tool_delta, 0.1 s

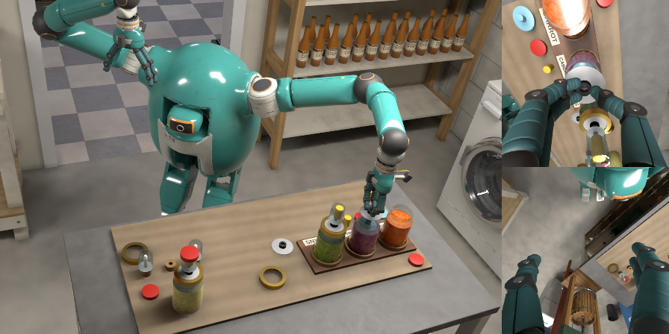R -262 860 1451, 0 100 0, 94 0 -34, 126, tips 0 -75 146, 12 74 147, -12 74 147. L 456 1068 1182, 0 100 -1, 9 0 -100, 10, tips 0 15 145, 12 -14 146, -12 -11 146. Base. Camera 1259, 7 63 78, 99 -10 0

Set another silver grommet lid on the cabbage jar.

R500500501500500500500 L501497501501500500490t500489495i500509497m500508497 B500500500
